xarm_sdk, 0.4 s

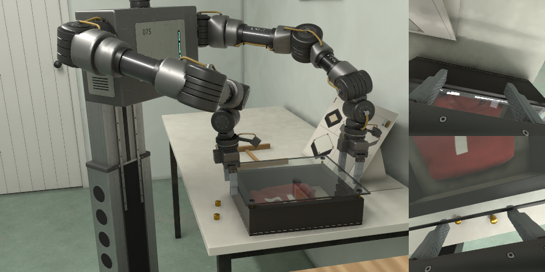R 356 30 99, 3 5 -100, 71 -71 -1, 96. L 623 296 100, -6 -7 -100, 71 -71 1, 96. Base. Camera 1066 -993 639, -59 75 -29, 79 61 -4
right.set_servo_cartesian([355.7, 30.4, 99.3, -179.5, -3.3, 45.0])
right.set_gripper_position(745)
left.set_servo_cartesian([623.3, 296.3, 99.6, 179.6, 5.0, 45.1])
left.set_gripper_position(744)
base.move(0.0, 0.0, 0.0)

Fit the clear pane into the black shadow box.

right.set_servo_cartesian([359.8, 37.4, 98.0, -179.0, -4.7, 45.6])
right.set_gripper_position(743)
left.set_servo_cartesian([618.8, 288.0, 94.4, 179.1, 6.5, 45.6])
left.set_gripper_position(743)
